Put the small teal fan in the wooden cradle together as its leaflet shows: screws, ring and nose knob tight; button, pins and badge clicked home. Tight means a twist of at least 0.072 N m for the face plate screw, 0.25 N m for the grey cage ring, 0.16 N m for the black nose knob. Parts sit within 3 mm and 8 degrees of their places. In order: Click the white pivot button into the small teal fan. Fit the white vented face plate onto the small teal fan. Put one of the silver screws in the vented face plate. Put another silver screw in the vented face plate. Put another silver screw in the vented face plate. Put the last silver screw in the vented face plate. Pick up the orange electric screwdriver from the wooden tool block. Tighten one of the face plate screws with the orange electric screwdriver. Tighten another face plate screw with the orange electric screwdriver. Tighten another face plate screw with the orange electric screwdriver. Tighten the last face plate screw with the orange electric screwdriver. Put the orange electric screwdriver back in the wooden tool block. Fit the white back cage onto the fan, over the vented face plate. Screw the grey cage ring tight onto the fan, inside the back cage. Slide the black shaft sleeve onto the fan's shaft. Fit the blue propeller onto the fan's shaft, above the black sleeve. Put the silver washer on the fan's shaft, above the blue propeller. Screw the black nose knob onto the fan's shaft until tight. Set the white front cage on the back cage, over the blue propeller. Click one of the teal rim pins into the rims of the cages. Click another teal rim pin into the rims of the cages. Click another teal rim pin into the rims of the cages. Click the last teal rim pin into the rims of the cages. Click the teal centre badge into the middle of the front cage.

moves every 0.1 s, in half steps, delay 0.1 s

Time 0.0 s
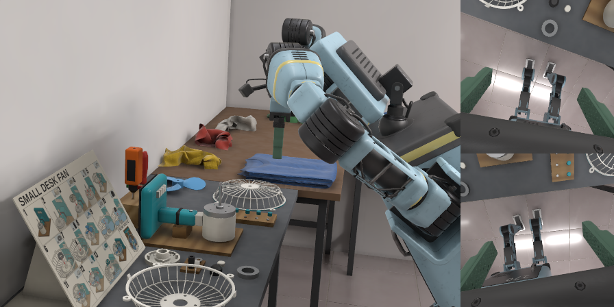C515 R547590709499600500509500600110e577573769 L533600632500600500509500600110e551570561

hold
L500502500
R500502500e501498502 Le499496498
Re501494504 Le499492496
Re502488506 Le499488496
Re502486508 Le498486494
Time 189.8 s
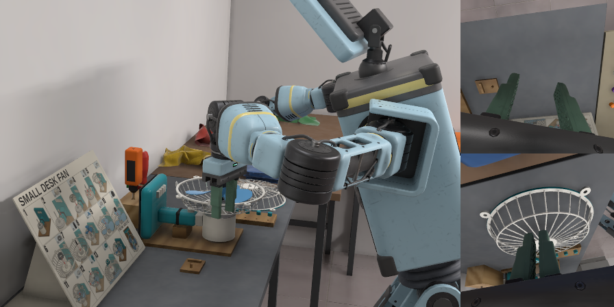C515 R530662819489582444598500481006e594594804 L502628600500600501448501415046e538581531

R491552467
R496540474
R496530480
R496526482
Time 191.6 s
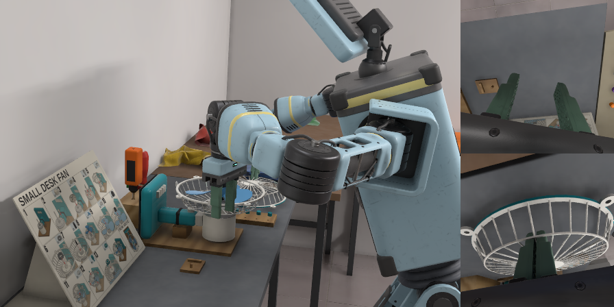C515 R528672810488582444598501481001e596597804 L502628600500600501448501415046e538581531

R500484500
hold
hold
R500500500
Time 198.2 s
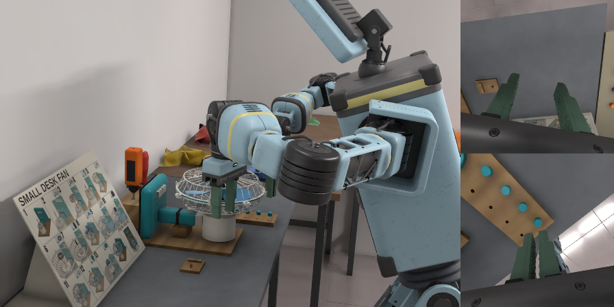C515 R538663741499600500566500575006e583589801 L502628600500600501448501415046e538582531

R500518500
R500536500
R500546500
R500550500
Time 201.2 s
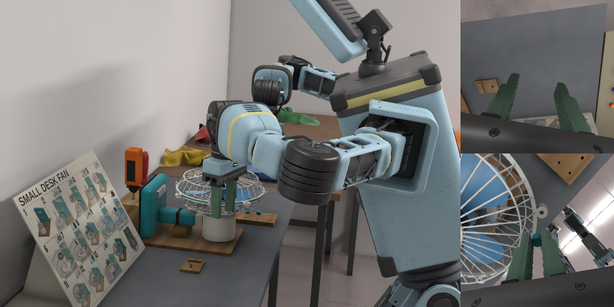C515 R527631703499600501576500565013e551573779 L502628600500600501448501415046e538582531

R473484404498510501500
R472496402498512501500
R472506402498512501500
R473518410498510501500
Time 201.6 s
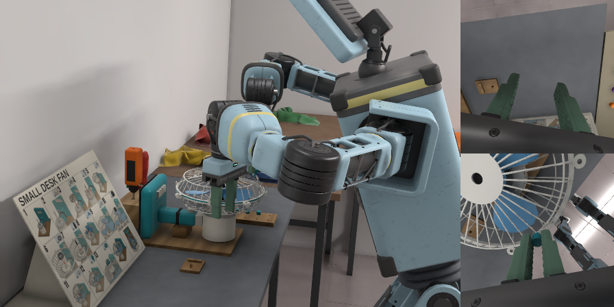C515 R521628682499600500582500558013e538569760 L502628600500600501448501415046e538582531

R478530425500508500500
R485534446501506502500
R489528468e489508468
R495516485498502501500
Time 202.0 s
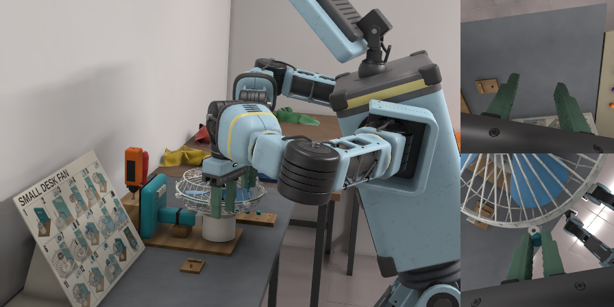C515 R517634667499600501585500553013e532572743 L502628600500600501448501415046e538582531

R498506494
hold
hold
hold
R501514502
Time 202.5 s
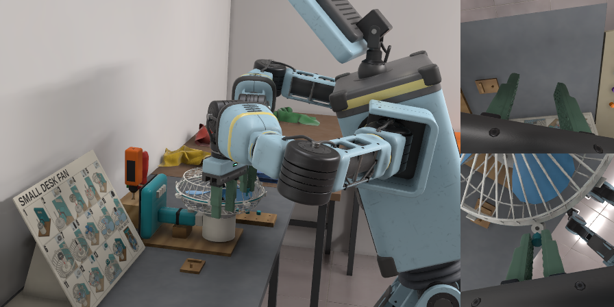C515 R517635666499600500585501553013e531573741 L502628600500600501448501415046e538582531

R499526503
R498530501
R499526498
R502524499
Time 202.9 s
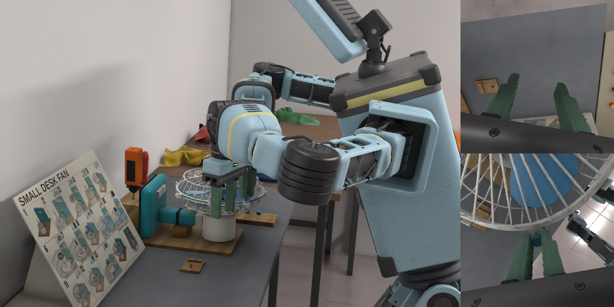C515 R517640666499600500585501553013e531575741 L502628600500600501448501415046e538582531

R500526500
R500528500
R501524502
R501514502
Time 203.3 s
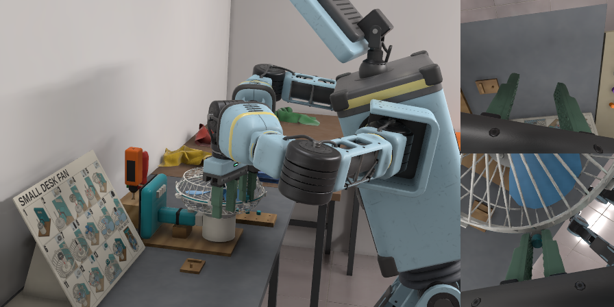C515 R517641666499600500585501552013e530577741 L503628600500600501448501415046e538582531

R501506502
hold
hold
hold
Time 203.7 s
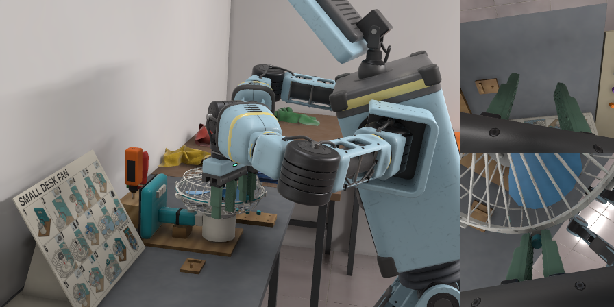C515 R517642666499600500585501553013e530577741 L502628600500600501448501415046e538582531

hold
R500502500499500498500
R500502500497500499500
R500508500
R500516500
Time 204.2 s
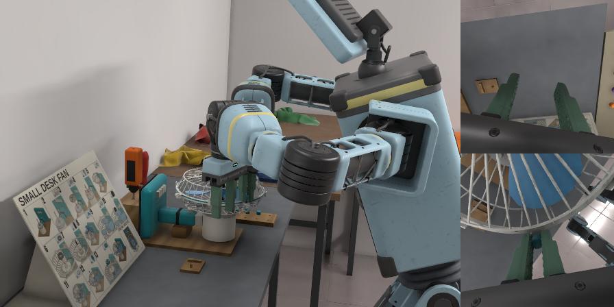C515 R517642666500600499585501553013e530577742 L502628600500600501448501415046e538582531

R500524500
R500530500
hold
hold
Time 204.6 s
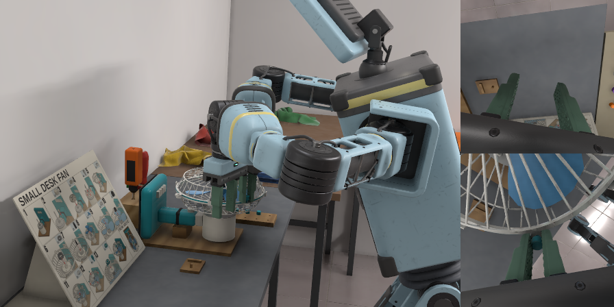C515 R517643666499600498585502553013e530578742 L503628600500600501448501415046e538582531

R501512502
R501506502
R501504502
hold
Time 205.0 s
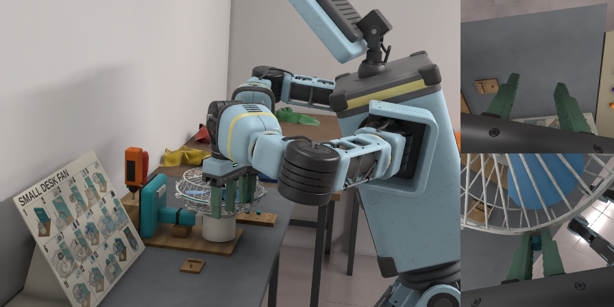C515 R517643666499600498585501553013e530578742 L502628600500600501448501415046e538582531

hold
R500500500
hold
R501498502
R503498503
R505500503
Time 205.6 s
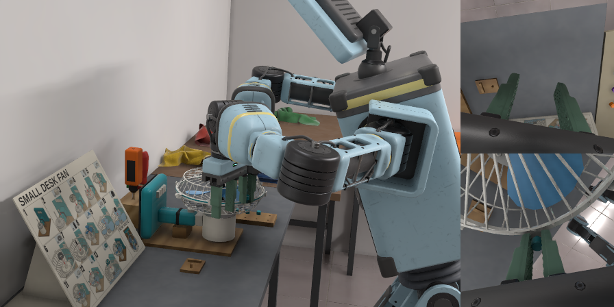C515 R517643666500600499585501553013e530578742 L502628600500600501448501415046e538582531

R505500503
hold
hold
R501504502
hold
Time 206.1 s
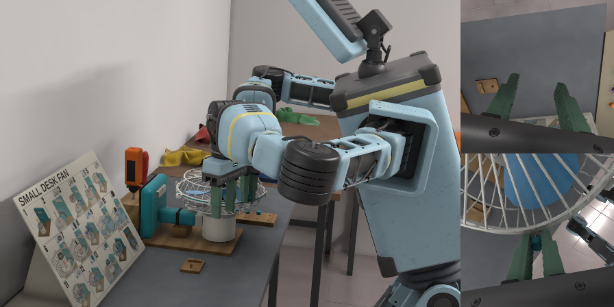C515 R518642666499600498585501553013e531578743 L502628600500600501448501415046e538582531

R499506503
hold
hold
hold
R498504501500500500511
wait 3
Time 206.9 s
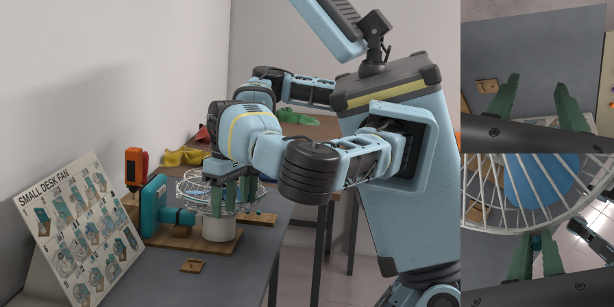C515 R518643666500600498585501553013e531578743 L502628600500600501448501415046e538582531

hold
R500502500
R501500502
R501496502
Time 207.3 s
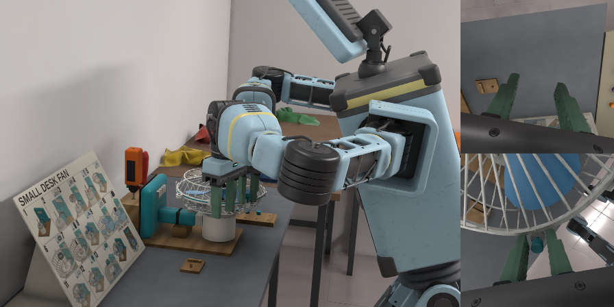C515 R518643666500600498585501553023e531578743 L502628600500600501448501415046e538582531

R501494502
hold
hold
hold
R499490498502500499500
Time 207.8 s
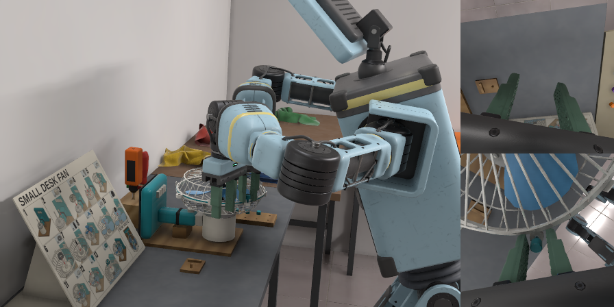C515 R518642667500600498585501553024e531578743 L502628600500600501448501415046e538582531

R501484496504500501500
R501488496
hold
hold
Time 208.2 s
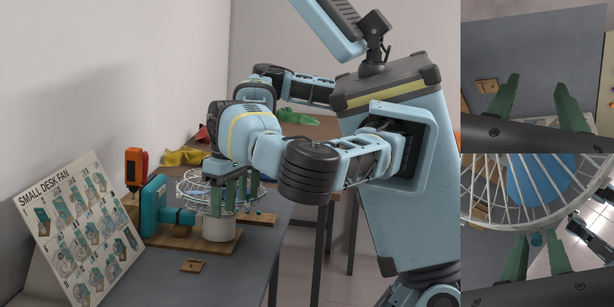C515 R518640666499600500585501553024e531576742 L502628600500600501448501415046e538582531

hold
R500500500500500500483
hold
hold
hold
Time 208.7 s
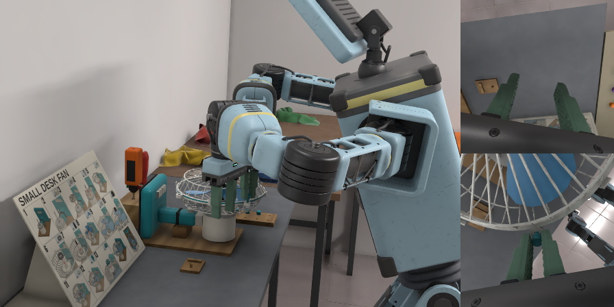C515 R518640666499600500585501553013e531576742 L502628600500600501448501415046e538582531

R500504500497500499500
R501512502492500496500
R498518501492500494500
R500524500
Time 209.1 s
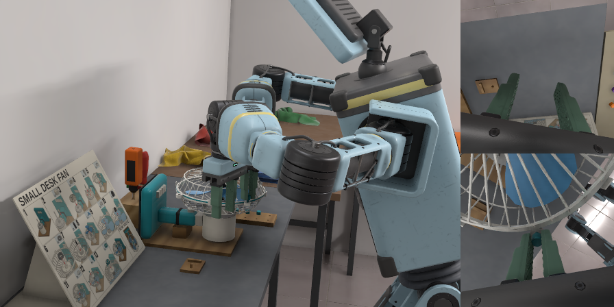C515 R518641666501600497585501553013e531577743 L502628600500600501448501415046e538582531

R500522500
R500520500
R500510500
R500502500
R500498500
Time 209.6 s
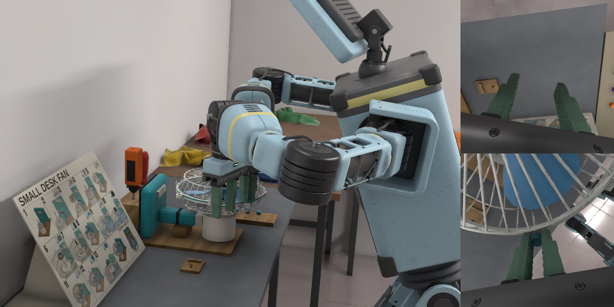C515 R518643666502600496585501553013e531579744 L503628600500600501448501415046e538582531

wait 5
R500496500
hold
hold
R498496501498500501512
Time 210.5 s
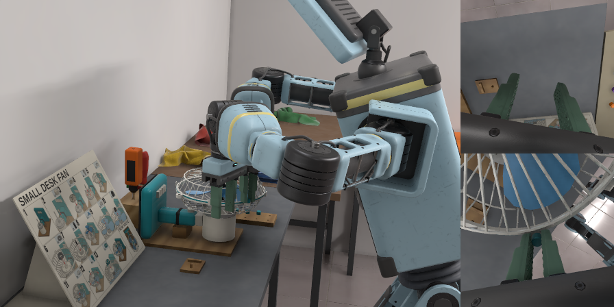C515 R518643666502600496585500553013e531579744 L502628600500600501448501415046e538582531

hold
hold
hold
R500490500
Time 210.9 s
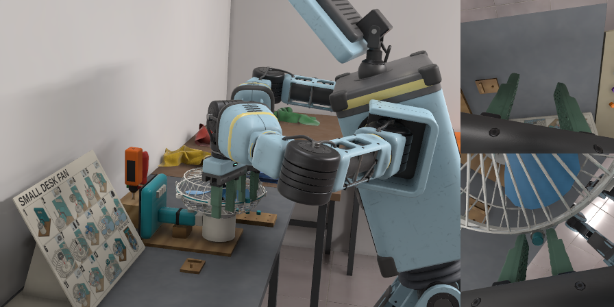C515 R517642666502600495585501553025e531579744 L502628600500600501448501415046e538582531

R501470502e503478501
R503450516502496499500e508464510
R506440538502488499500
R510444564500480500500
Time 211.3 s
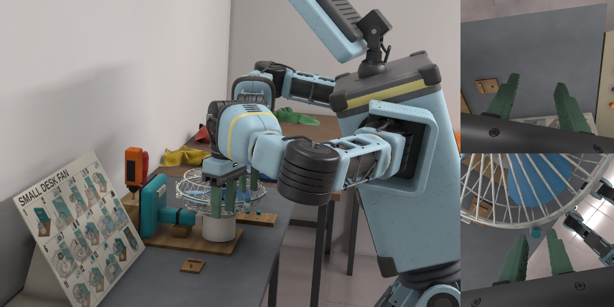C515 R518634669502600496584501555025e532574745 L502628600500600501448501415046e538582531

R515462590501472502500
R517482604503468501500
R516500608503468501500
R516512608502466499500e557512591
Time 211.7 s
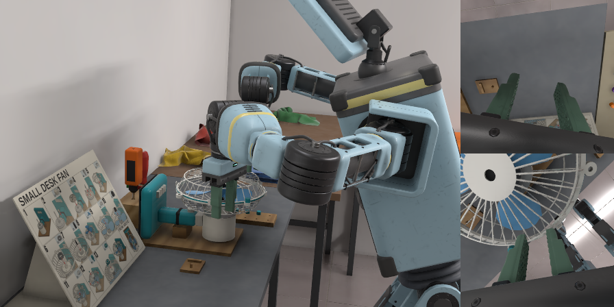C515 R521627688501600497571501571025e539571762 L502628600500600501448501415046e538582531

R518518608502466499500e565512590
R518526606503468501500
R516540600503470501500
R515556590503472501500
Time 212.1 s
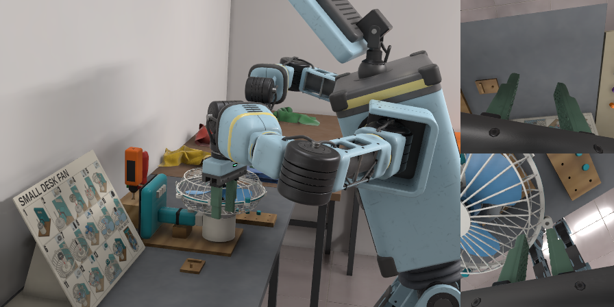C515 R525632711501600498551501586025e553575781 L502628600500600501448501415046e538582531

R512574576503476501500
R512584568500478500500
R510588564500480500500e551536534
R508588565501482502500
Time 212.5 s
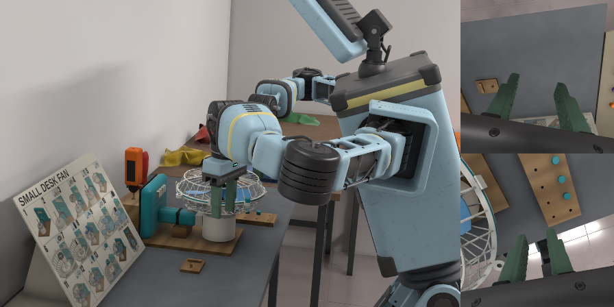C515 R527648728501600499534501594025e566584793 L502628600500600501448501415046e538582531

R508588563503482501500
R510588556503482501500
R507584542501486502500
R504572526501492502500
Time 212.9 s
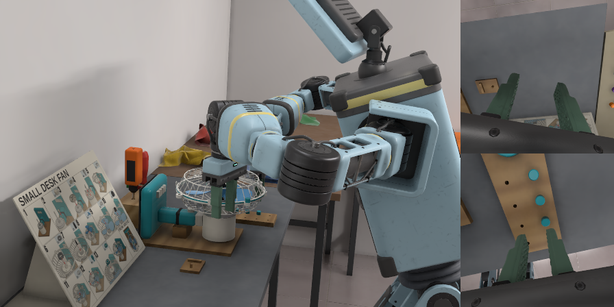C515 R529668741500600500521500598025e576592798 L502628600500600501448501415046e538582531

R501556510
R501534502
R500514500
hold
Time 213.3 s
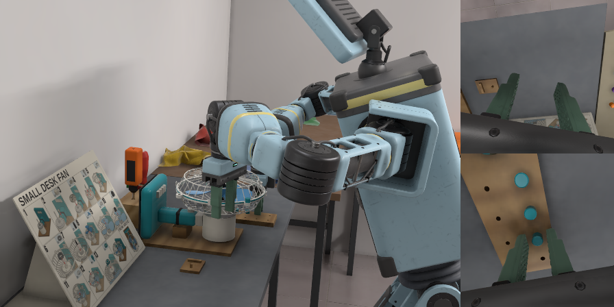C515 R530678743499600500519500598025e577597798 L502628600500600501448501415046e538582531

hold
R500500500500500500482
hold
hold
hold
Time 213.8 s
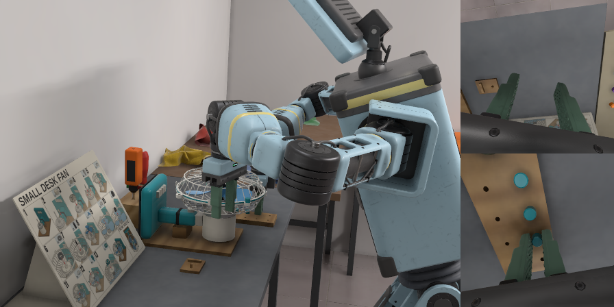C515 R530678743499600500519500598013e577597798 L502628600500600501448501415046e538582531

R500496500
R500474500e501482504
R499450498
R499436485500490500500
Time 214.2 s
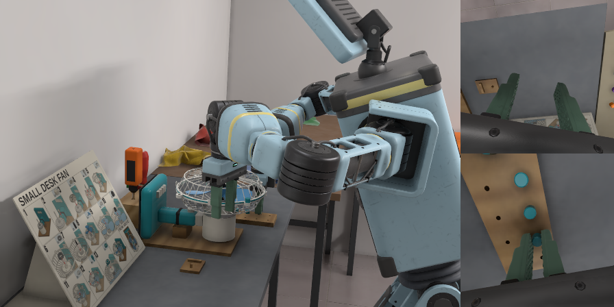C515 R530676743499600500519500598012e577595798 L502628600500600501448501415046e538582531

R496430470500478500500
R494430456499470498500
R493428446499464498500
R495428441500460500500
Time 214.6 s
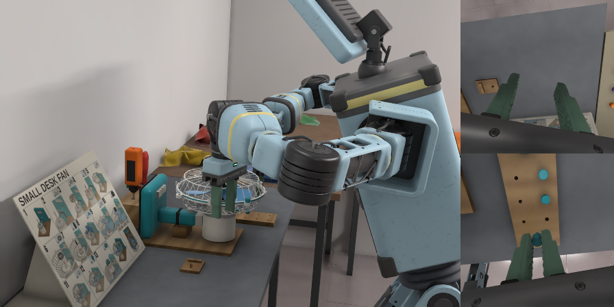C515 R529661737499600500505500600012e575590798 L502628600500600501448501415046e538582531

R495430441500458500500e453462471
R495432441500456500500
R493432441500456500500
R493444441500458500500
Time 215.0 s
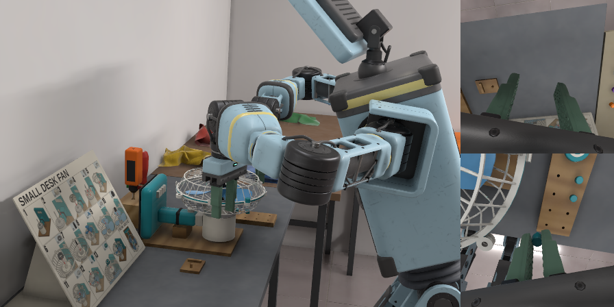C515 R528646724499600500474499596012e565582792 L502628600500600501448501415046e538582531

R495456445500462500500
R497472459499472498500
R498484473500482500500
R498494488500492500500
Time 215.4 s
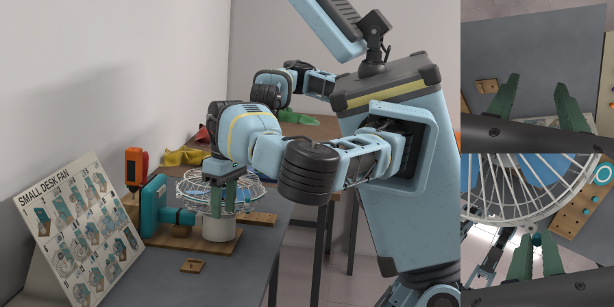C515 R527636713499600500448499586012e556577785 L502628600500600501448501415046e538582531

hold
hold
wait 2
R500502500
hold
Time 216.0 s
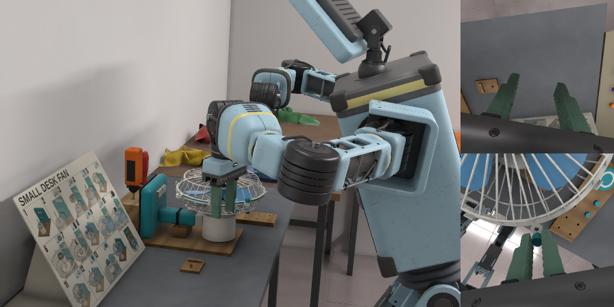C515 R527635711499600500445499584012e555577783 L502628600500600501448501415046e538582531

R500502500
hold
hold
hold
R500510500
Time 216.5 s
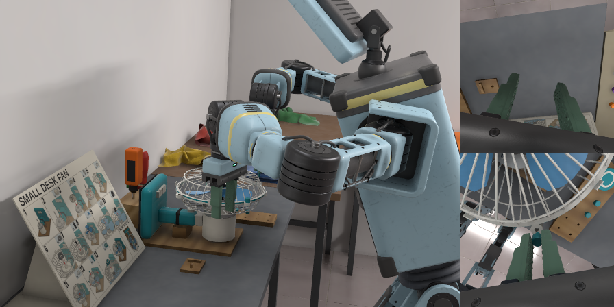C515 R527635711499600500445499584012e555577783 L502628600500600501448501415046e538582531

R502520499
R502524499
R500518500
R498510501
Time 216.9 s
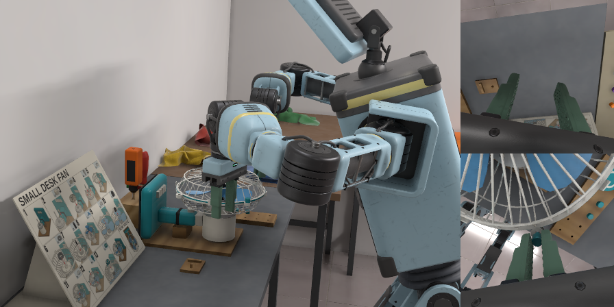C515 R527639711499600500445499584012e554579783 L502628600500600501448501415046e538582531

R496504501
hold
R498508501
R498512501e500500500
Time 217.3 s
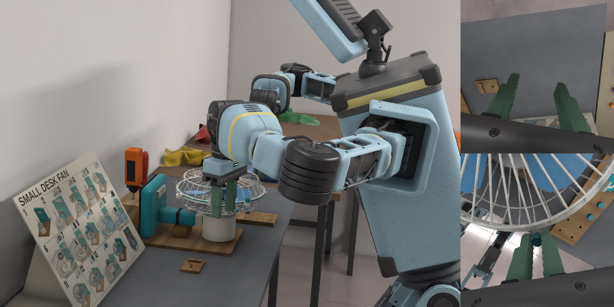C515 R527640711499600500445499584012e554580783 L503628600500600501448501415046e538582531

R498520501e500502500
R498526501
R498522501
R498520501
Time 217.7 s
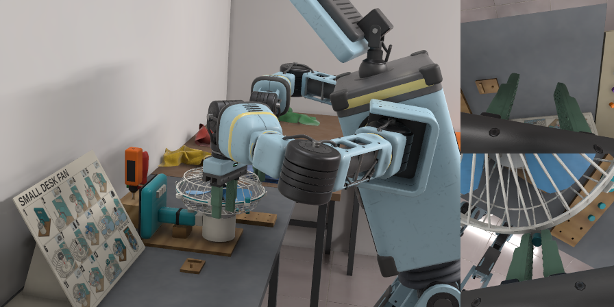C515 R527642711499600500445499584012e554580783 L503628600500600501448501415046e538582531

hold
R498506501
R500500500
hold
R500498500
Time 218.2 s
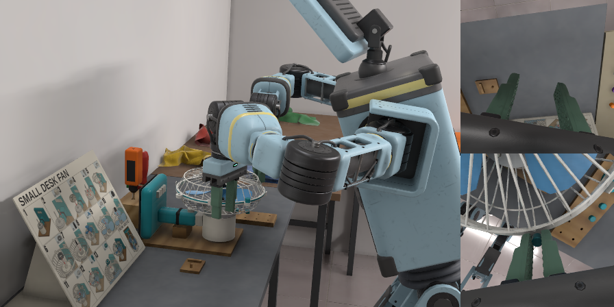C515 R527642711499600500445499584012e554580783 L502628600500600501448501415046e538582531

hold
hold
R498498501500500500512
hold
hold
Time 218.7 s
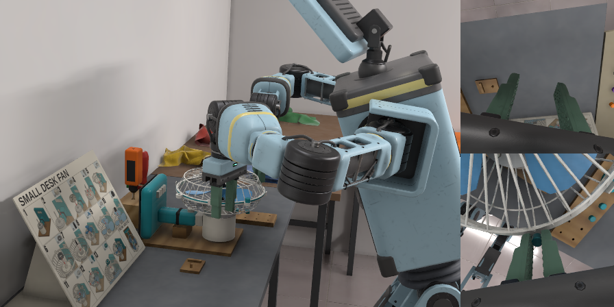C515 R527642711499600500445499584018e554580783 L502628600500600501448501415046e538582531

hold
R500490500
R500470500
R497470518500512500500
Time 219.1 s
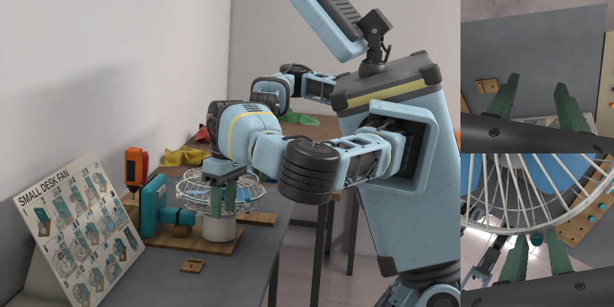C515 R526641712499600500445499584024e554580783 L502628600500600501448501415046e538582531

R493490549500532500500
R489524571500546500500
R488556573500548500500
R489576569500546500500e542534533
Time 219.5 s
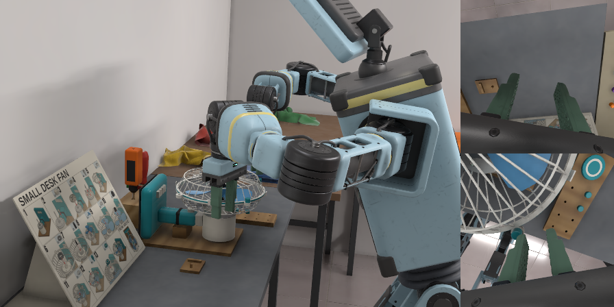C515 R525639720499600500464499593024e561580789 L502628600500600501448501415046e538582531

R489582564500544500500e538532527
R491584562500544500500e537536524
R490584560500542500500e531534517
R491584556500536500500
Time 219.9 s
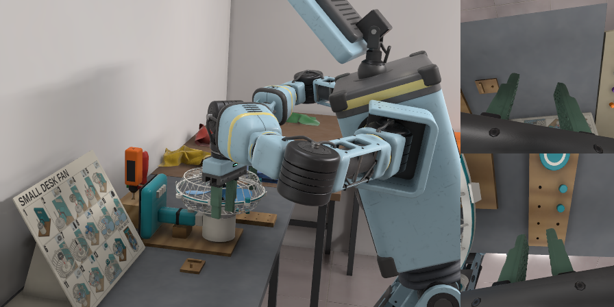C515 R523657735500600500497500600024e569587795 L502628600500600501448501415046e538582531

R493582542501528502500
R496570527501518502500
R499554511
R499532503
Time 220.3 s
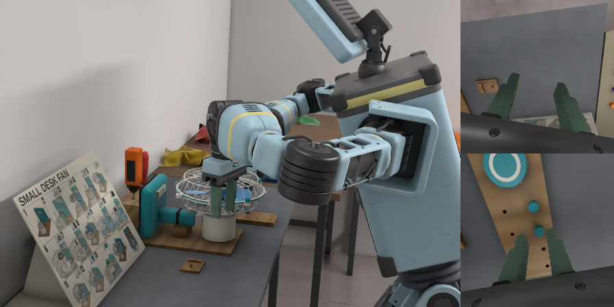C515 R521674745500600500519500598024e573595796 L502628600500600501448501415046e538582531

R500514500
hold
hold
hold
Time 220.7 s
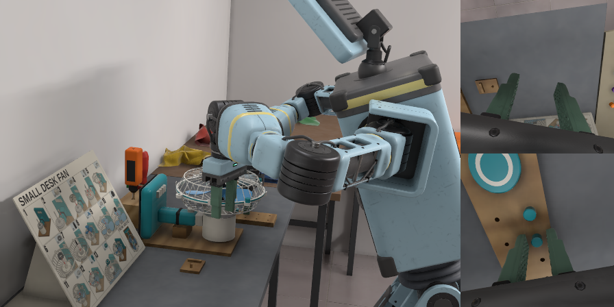C515 R521678745499600500519500598024e573596796 L502628600500600501448501415046e538582531

hold
R500500500500500500482
hold
hold
hold
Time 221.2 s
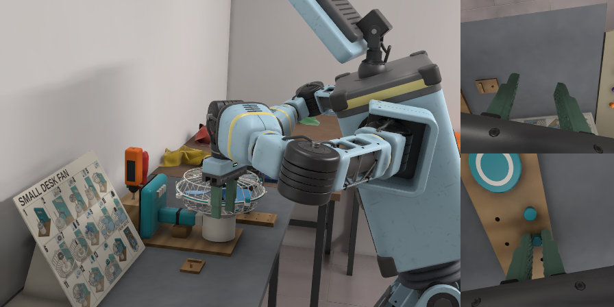C515 R521678745499600500519500598013e573596796 L502628600500600501448501415046e538582531

R500486500
R500462500
R492442494500506500500
R479434486500512500500
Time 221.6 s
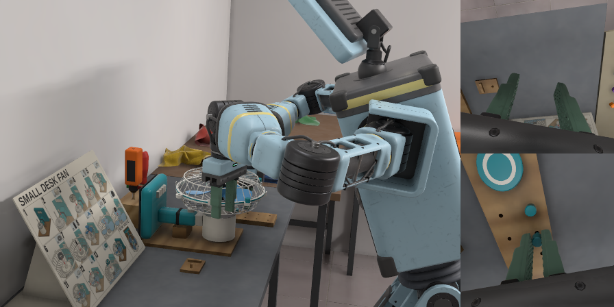C515 R521673745499600500520500598012e573595796 L502628600500600501448501415046e538582531

R463430478500520500500e470468487
R451428472500528500500
R445428466499532498500
R442430464499534498500
